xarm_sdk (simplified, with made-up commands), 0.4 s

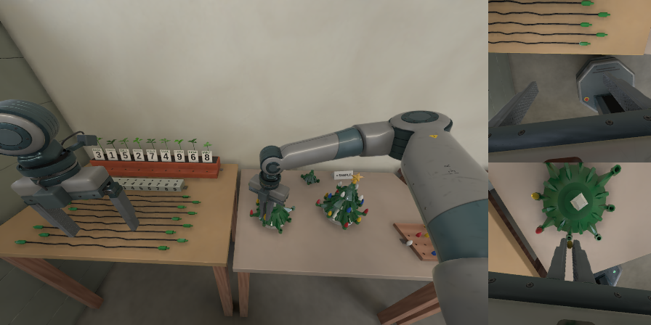R 527 -141 841, 0 0 -100, -67 -75 0, 12. L 416 302 1014, 0 0 -100, 0 -100 0, 128. Base. Camera 142 -10 1373, 81 -10 -58, -12 -99 0
right.set_servo_cartesian([526.5, -141.0, 840.8, 179.8, 0.0, -41.8])
right.set_gripper_position(77)
left.set_servo_cartesian([416.0, 301.6, 1013.8, -180.0, 0.1, 0.1])
left.set_gripper_position(850)
base.move(0.0, 0.0, 0.0)

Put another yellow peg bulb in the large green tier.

right.set_servo_cartesian([526.7, -139.1, 820.7, 179.8, 0.0, -41.8])
right.set_gripper_position(71)
left.set_servo_cartesian([416.0, 301.6, 1013.8, -179.9, 0.1, 0.1])
base.move(0.0, 0.1, 0.0)
